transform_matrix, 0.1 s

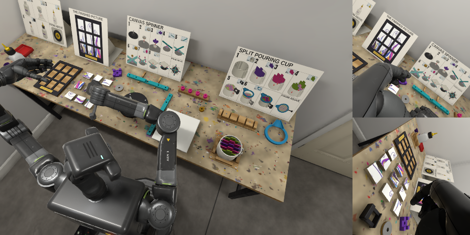R 529 257 160, 56 3 -83, 11 99 11, 40, tips 15 9 124, 15 84 125, 6 43 75, -10 40 66, -22 39 60. L 446 367 382, 42 -78 -46, -84 -53 13, 96, tips 15 12 123, 21 -106 124, 4 -106 125, -13 -107 122, -28 -104 102. Camera 111 -278 899, 45 14 -88, 27 -96 -2
right matrix: -0.823 0.108 0.557 0.529 0.150 0.988 0.030 0.257 -0.547 0.108 -0.830 0.160; gripper: 0.040; thumb: 0.015 0.009 0.124; index: 0.015 0.084 0.125; middle: 0.006 0.043 0.075; ring: -0.010 0.040 0.066; little: -0.022 0.039 0.060
left matrix: 0.349 -0.838 0.420 0.446 -0.333 -0.529 -0.780 0.367 0.876 0.133 -0.464 0.382; gripper: 0.096; thumb: 0.015 0.012 0.123; index: 0.021 -0.106 0.124; middle: 0.004 -0.106 0.125; ring: -0.013 -0.107 0.122; little: -0.028 -0.104 0.102

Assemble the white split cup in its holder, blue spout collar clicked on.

right matrix: -0.829 0.067 0.555 0.519 0.116 0.992 0.054 0.279 -0.547 0.110 -0.830 0.160; gripper: 0.039; index: 0.016 0.084 0.125; middle: 0.006 0.043 0.074; ring: -0.010 0.040 0.065
left matrix: 0.363 -0.815 0.451 0.430 -0.319 -0.564 -0.762 0.385 0.875 0.132 -0.465 0.382
